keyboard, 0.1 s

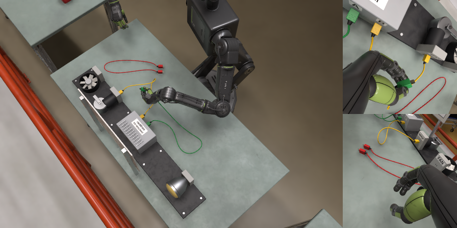R -339 1626 1344, 32 95 -2, -4 0 -100, 25, tips 15 27 124, 24 66 125, 6 67 125, -10 40 66, -21 39 60. L -209 1631 875, -51 32 80, 29 -81 51, 8, tips 15 -34 124, 25 -57 125, 8 -58 126, -10 -43 56, -22 -42 51. Base. Camera 1787, -3 91 41, 100 3 0

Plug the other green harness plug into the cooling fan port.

L> a21 r1 w17 i4 q4 l1 x8
